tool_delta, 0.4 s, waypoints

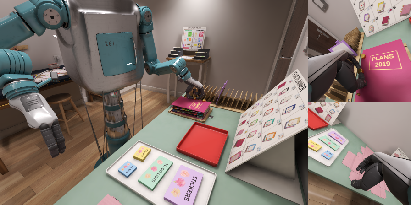R -259 264 305, 0 100 0, 72 0 -69, 33, tips 15 23 124, 21 71 125, 4 71 125. L 223 374 797, 0 100 0, -100 0 -7, 6, tips 17 -32 107, 19 -60 109, 6 -45 63. Base. Camera 427, -1 44 90, 100 2 0

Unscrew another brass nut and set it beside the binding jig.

R500500500500500500501t500500500i500500500m500500500 L503498500500500587508t500506501i500495499m500500500 B500500500
